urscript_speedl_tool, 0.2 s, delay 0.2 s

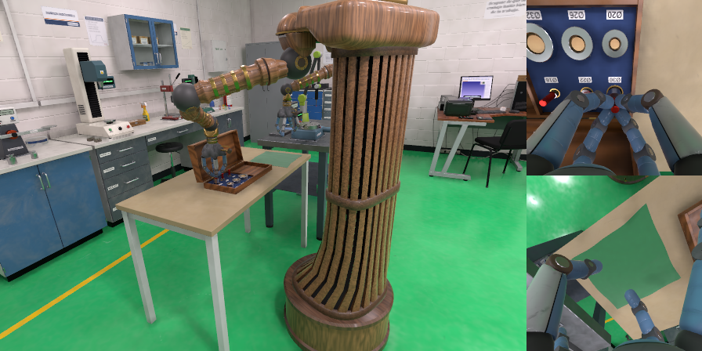R 148 441 1989, 0 100 0, -96 0 28, 60, tips 0 -40 179, 146 0 157, 0 40 179, -146 0 158. L -286 560 1537, 0 100 0, 28 0 -96, 9, tips 0 16 177, 14 0 175, 0 -13 175, -14 0 176. Base. Camera 641, -1 35 94, 100 4 0

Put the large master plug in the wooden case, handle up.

speedl(in_tool([0.000, 0.000, 0.000, 0.00, 0.00, 0.00]), a=5) # right
rq_move(177) # right
set_thumb([0.000, 0.000, 0.000]) # right
set_index([0.000, 0.000, 0.000]) # right
set_middle([0.000, 0.000, 0.000]) # right
set_ring([0.000, 0.000, 0.000]) # right
speedl(in_tool([-0.002, 0.001, 0.022, 0.00, 0.00, 0.00]), a=5) # left
rq_move(255) # left
set_thumb([0.000, 0.000, 0.000]) # left
set_index([0.000, 0.000, 0.000]) # left
set_middle([0.000, 0.000, 0.000]) # left
set_ring([0.000, 0.000, 0.000]) # left
set_base([0.000, 0.000, 0.00])
